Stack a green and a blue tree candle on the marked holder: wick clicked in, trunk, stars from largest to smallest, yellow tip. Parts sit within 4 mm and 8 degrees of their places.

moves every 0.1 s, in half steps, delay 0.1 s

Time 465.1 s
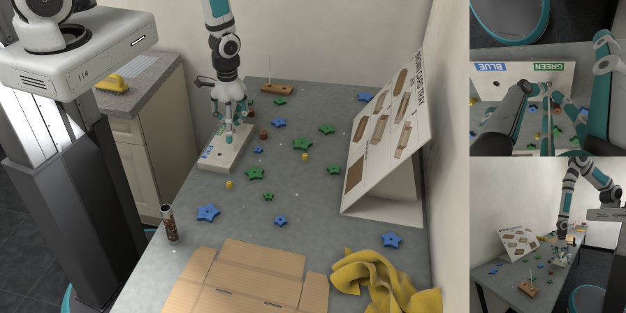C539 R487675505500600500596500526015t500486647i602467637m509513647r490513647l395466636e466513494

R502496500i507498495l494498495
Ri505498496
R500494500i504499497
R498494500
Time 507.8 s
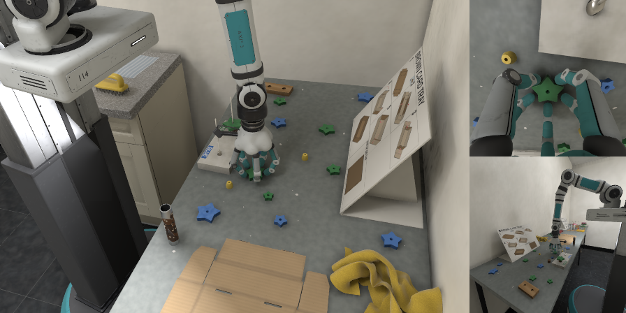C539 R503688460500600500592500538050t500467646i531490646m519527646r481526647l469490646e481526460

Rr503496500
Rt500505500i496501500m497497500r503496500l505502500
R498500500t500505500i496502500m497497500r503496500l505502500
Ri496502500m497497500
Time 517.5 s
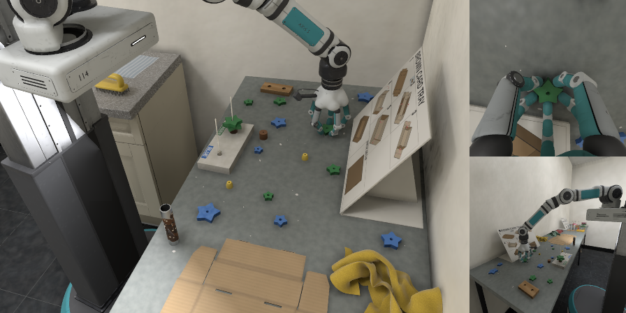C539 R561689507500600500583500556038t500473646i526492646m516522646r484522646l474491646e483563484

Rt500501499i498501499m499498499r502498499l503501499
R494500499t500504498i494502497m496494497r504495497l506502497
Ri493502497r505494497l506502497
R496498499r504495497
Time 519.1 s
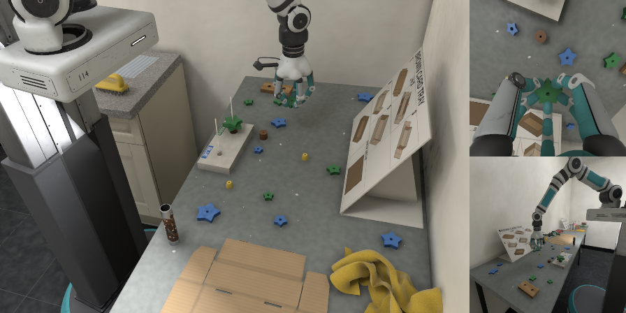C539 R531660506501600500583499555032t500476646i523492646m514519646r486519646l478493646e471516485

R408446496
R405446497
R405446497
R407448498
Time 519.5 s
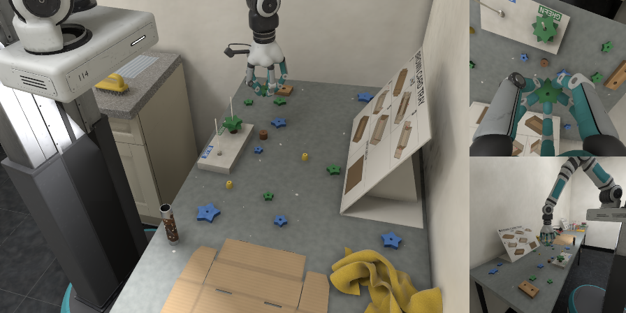C539 R511648506501600500583499556032t500476646i523492646m514519646r486519646l478493646e459499485

R415454497
R426460496
R444470497
R462478498
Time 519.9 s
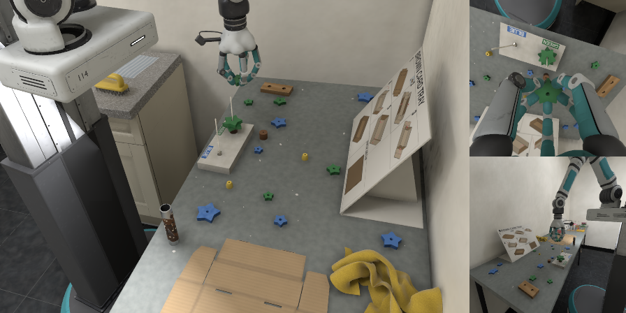C539 R494638505501600500583500556032t500476646i523492646m514519646r486519646l478493646e446488483

R476488498
R486492500
hold
hold
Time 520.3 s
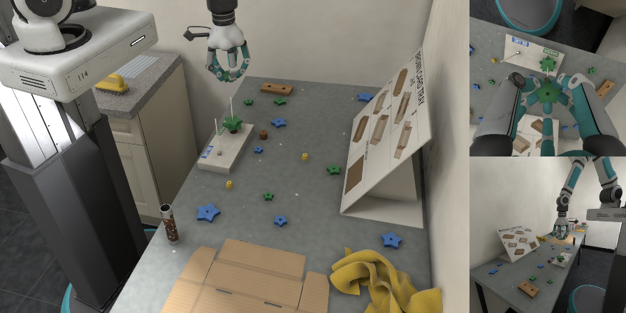C539 R488635505500600500583500556032t500476646i523492646m514519646r486519646l478493646e442484482

R498498498500502500500t500504498i494502497r502496498l505501498
hold
hold
R498516498
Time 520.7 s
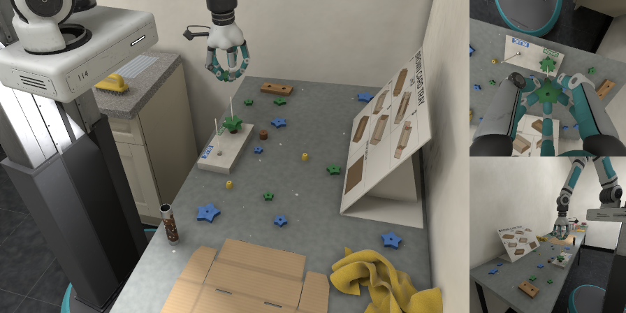C539 R488635505500600500584500555032t500476646i523492646m514519646r486519646l478492646e442484482

R498534498
R498552498
R498558498
R498550498
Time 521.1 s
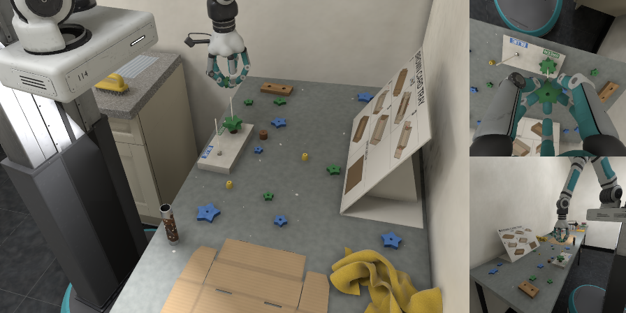C539 R488644505500600500584500555032t500476645i523493645m514519646r486519646l478492646e449490485

R498534500
R498522500
R498518500
R498522498
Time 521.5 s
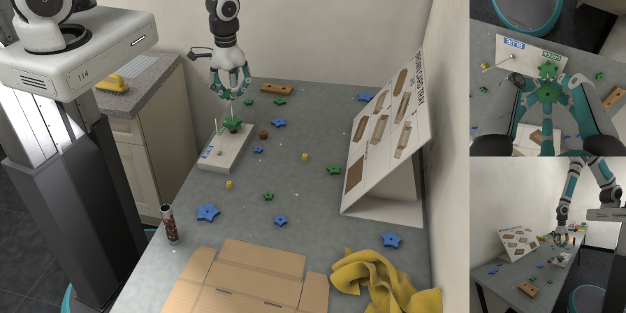C539 R488651505500600500584500555032t500476645i523493645m514519646r486519646l478492646e452494487

R498528498
R498542500
R498554500
R496560499
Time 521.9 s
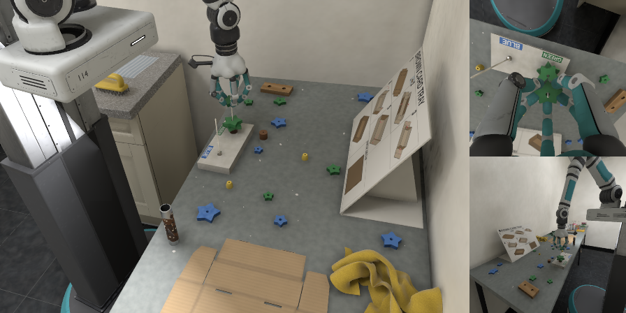C539 R488657505500600500584500555032t500476645i523493645m514519646r486519646l478492646e457499489

R498558498
R496544497
R498530500t500503499i496500498m498496498r503497498l504502498
R498514500t500501500i499500500m499499500r501499500l501501500
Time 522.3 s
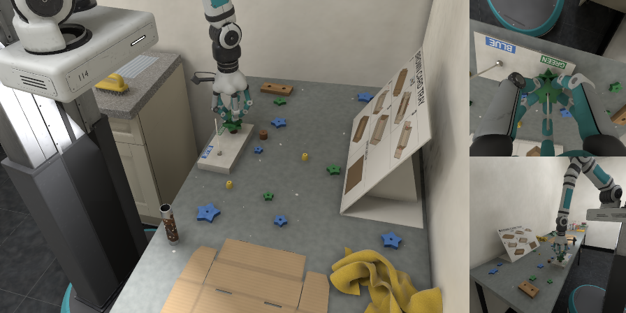C539 R488670505500600500584500555032t500476645i523493645m514519646r486519646l478492646e464510493

Rt500499500i501500500m500501500r499500500l499500500
Rm500501500r499501500
Rt500499500i501500500m501501500
Rt500499500m501501500r499501500l499499500
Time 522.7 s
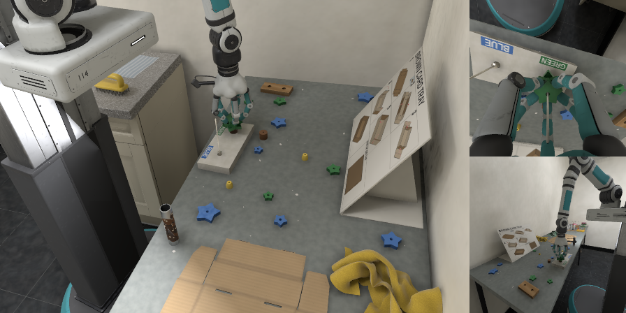C539 R488672505500600500584500555034t500475646i524492646m515521646r485520646l476492646e465510493

hold
hold
R496486499t500499501i501500501m501501501r500501501l499500501
R498470500
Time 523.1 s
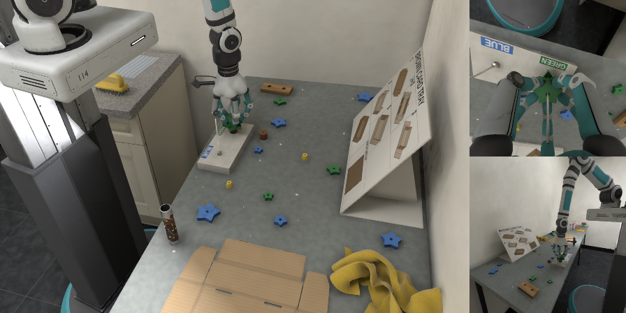C539 R488671505500600500584500555037t500474646i525492646m515521646r484521646l475491646e464509493

R498446500
R496428497
R498414498
R500410500
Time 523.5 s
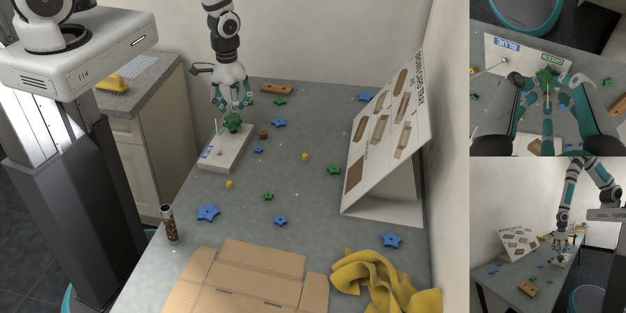C539 R488657505500600500584500555038t500473647i526492647m516522647r484521647l475492647e456498489

R507424509500498500500
R517448523
R534478542500498502500
R550502558500496502500
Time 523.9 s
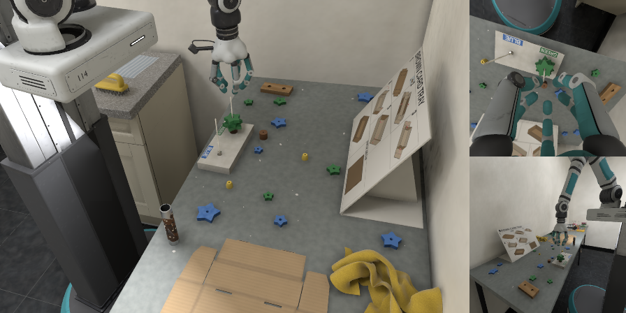C539 R490645508500600500583500556038t500473647i526492647m516522647r484521647l475492647e450491486

R556524568500496500500
R560536570500496500500
R558544570500496500500
R558550568502496498500
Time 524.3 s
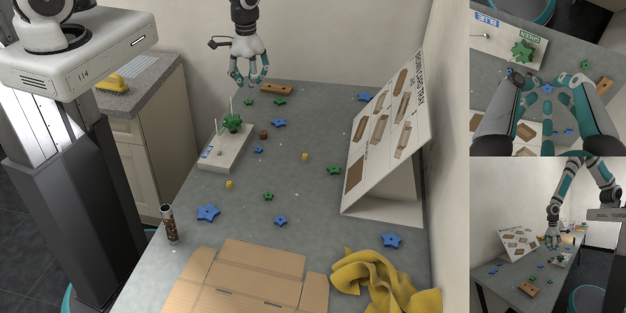C539 R505653525499600499581501558038t500473647i526492647m516522647r484521647l475492647e458504496

R556554568502496498500
R554554567500496498500
R555556565500496498500
R553556563502496498500
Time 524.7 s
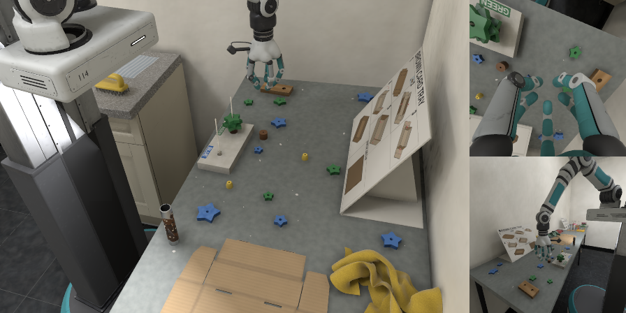C539 R516663538499600499580501560038t500473647i526492647m516522647r484521647l475492647e463517503

R548552556502496498500
R541544549
R531532537
R520522525
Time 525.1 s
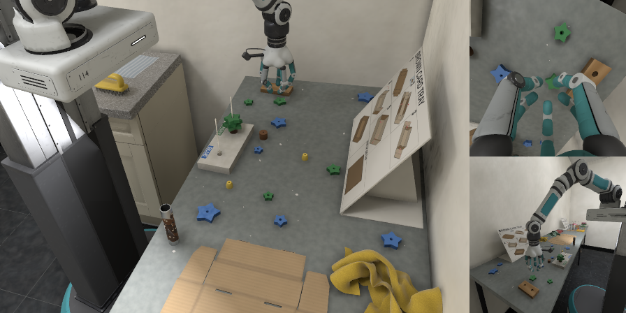C539 R526674550499600499578501562038t500473647i526492647m516522647r484521647l475492647e468535509

R510512514500498498500
R503506507
R501500504
hold
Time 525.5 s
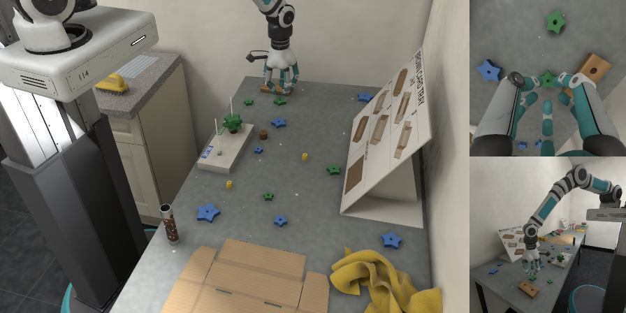C539 R528677553500600499578500563038t500473647i526492647m516522647r484521647l475492647e469542510

hold
R496498497
R496500497
R498512498
R498528500500498500500
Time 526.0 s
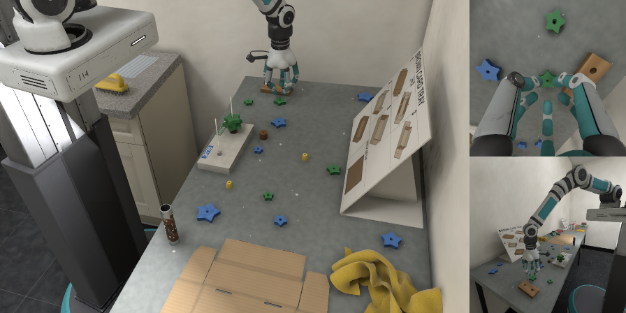C539 R528677553500600499578500563038t500473647i526492647m516522647r484521647l475492647e469542510

R496542499
R496546499
R498536498
R498522498t500502500i498500500m499498500r502498500l502501500
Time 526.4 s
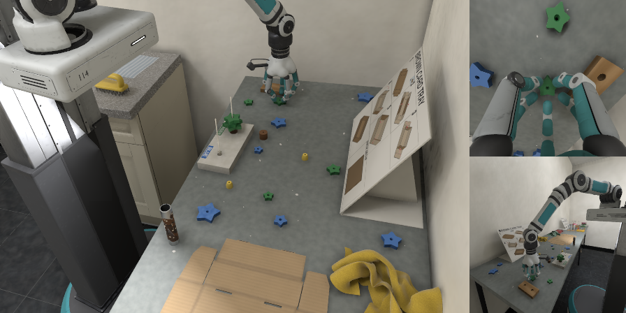C539 R528685553500600499577501563038t500473647i526492647m516522647r484521647l475492647e470549511

R498508500t500506500i495501500m497495500r504495500l505502500
R498502500
Rt500502499i497501499m498498499r502498499l503501499
Rt500505498i493502497m496495497r504494497l507502497
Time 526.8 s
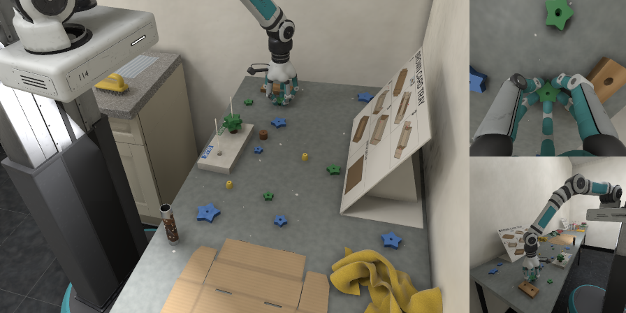C539 R529688553500600500577500563030t500477647i522493647m514519647r486518647l478493647e470552511

Rt500506497i492503496m495494496r505493496l508503496
hold
R496498497
R496486497t500504498
R494472497500502500500l507502497
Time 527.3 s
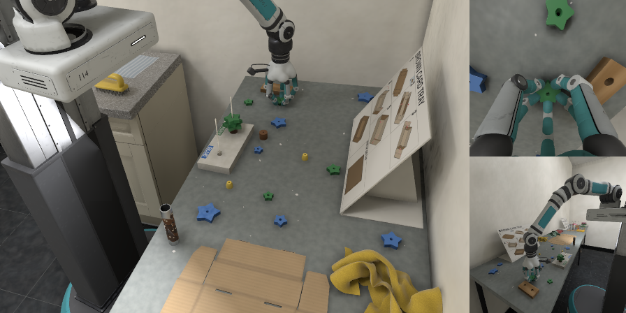C539 R528689553500600499577500563028t500478646i521493646m513518646r487518646l480493646e470552511

R486450488502510500500
R474434472500518500500
R462424456500526500500
R452426446500528500500
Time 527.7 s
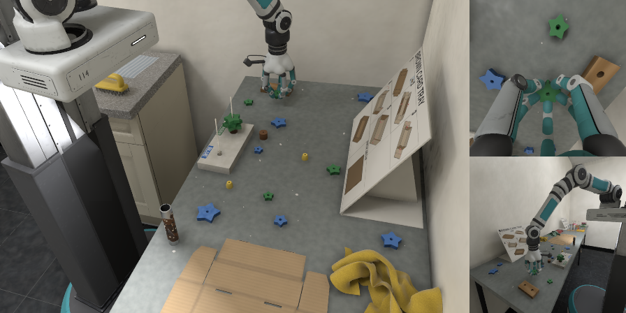C539 R524676547500600500584500554028t500478646i521493646m513518646r487518646l480493646e468535509

R447428439500530500500
R444432434500530502500
R442436432500530502500
R440438432498528502500
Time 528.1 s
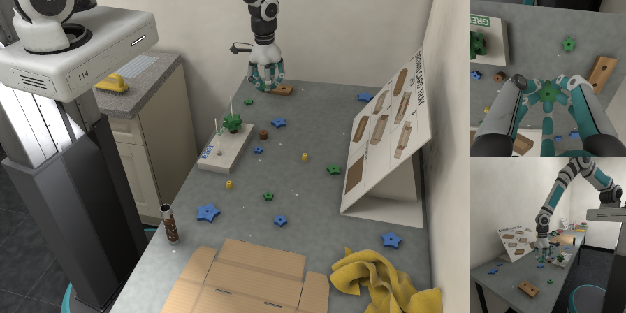C539 R514663536500600500593500536028t500478646i521493646m513518646r487518646l480493646e465519503

R440438432498528502500
R440440432500530500500
R440442432500530500500
R442444432498528502500
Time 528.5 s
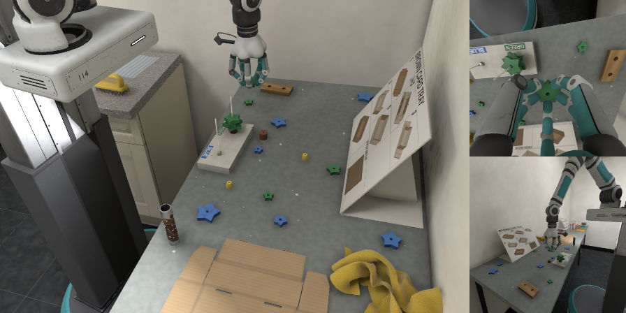C539 R500649519501600501599499513028t500478646i521493646m513518646r487518646l480493646e454498492

R445450437498526502500
R452456446500522502500
R464466458500514502500
R474476470500508500500
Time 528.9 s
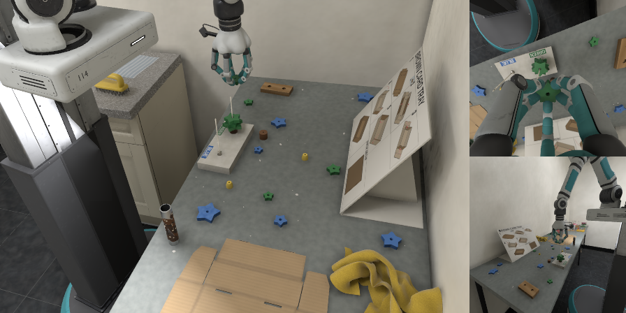C539 R491640509500600500600500498028t500478646i521493646m513518646r487518646l480493646e447489486

R483486481
R490492488
R495496495498500502500
hold
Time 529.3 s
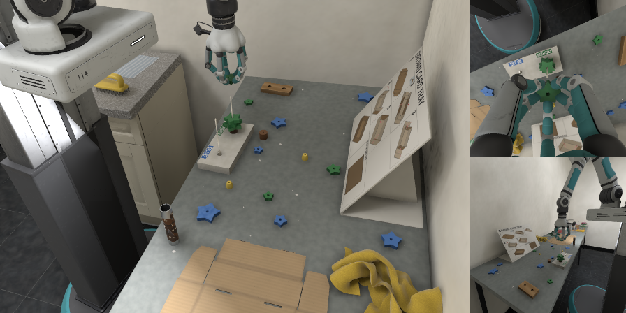C539 R488638505500600500600500495028t500478646i521493646m513518646r487518646l480493646e443486483

hold
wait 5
Ri493501497m497495498r504493496
R498506498
R498524498
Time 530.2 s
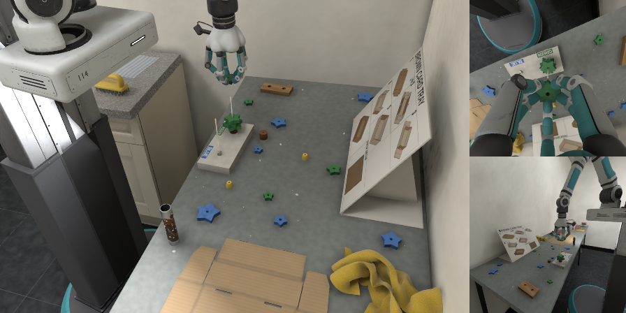C539 R488638505500600499600500495028t500478646i521493646m513518646r487517646l480493646e443486483

R498540498
R498552498
R498548500
R498534500
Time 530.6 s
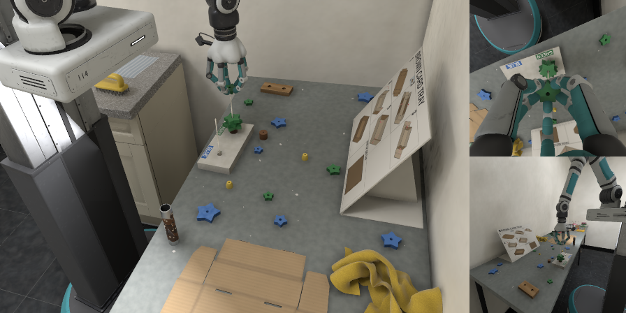C539 R488648505499600499600501495027t500478646i521493646m513517646r487517646l480493646e451492486

R498522498
R498518498
R496524499
R498536500
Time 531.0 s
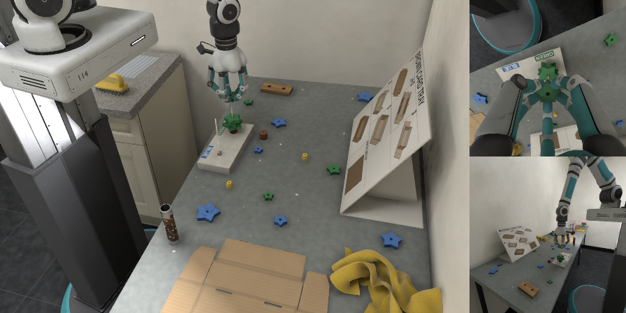C539 R488653505499600499600500495027t500478646i521493646m513517646r487517646l480493646e453495488

R498550500
R498558500
R496554499
R496542497
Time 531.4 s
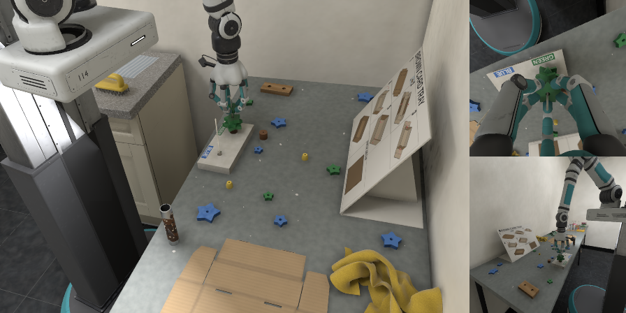C539 R488665505499600499600501495027t500478646i521493646m513517646r487517646l480493646e461505492

R496526497t500503499i496501499m498498499r502496499l504501499
Rt500501500i499500500m500499500r500499500l501500500
R498500500t500499500i501500500m500501500r500501500l499500500
Rm501501500
